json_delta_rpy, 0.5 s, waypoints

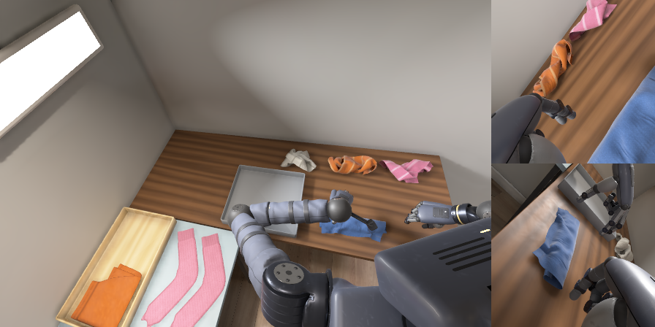R 431 -193 82, 18 6 -98, 11 99 8, 24, tips 15 20 124, 15 74 125, 6 44 74, -10 41 66, -21 39 60. L 443 67 88, 5 9 -99, -93 36 -1, 88, tips 15 3 125, 23 -99 126, 6 -101 126, -10 -40 65, -22 -39 60. Base. Camera -27 213 972, 58 24 -78, 21 -97 -14

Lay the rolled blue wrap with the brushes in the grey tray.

{"right": {"position": {"x": -0.1, "y": 0.2, "z": 0.0}, "grip": 0.26, "thumb": {"thumb_x": 0.1, "thumb_y": -0.3, "thumb_z": 0.0}, "index": {"index_x": -0.1, "index_y": 0.1, "index_z": 0.0}, "middle": {"middle_x": -0.1, "middle_y": -0.1, "middle_z": 0.0}, "ring": {"ring_x": 0.0, "ring_y": 0.1, "ring_z": -0.5}, "little": {"little_x": 0.2, "little_y": -0.1, "little_z": 0.0}}, "left": {"position": {"x": -6.2, "y": -43.3, "z": -12.8}, "rotation": {"roll": -4.3, "pitch": 2.5, "yaw": 17.7}, "grip": 0.82, "thumb": {"thumb_x": 0.0, "thumb_y": -4.1, "thumb_z": -1.0}, "index": {"index_x": 0.0, "index_y": 3.5, "index_z": -0.8}, "middle": {"middle_x": -0.1, "middle_y": 8.7, "middle_z": -0.3}, "ring": {"ring_x": 0.0, "ring_y": 0.0, "ring_z": 0.8}, "little": {"little_x": 0.4, "little_y": -0.3, "little_z": 0.4}}}
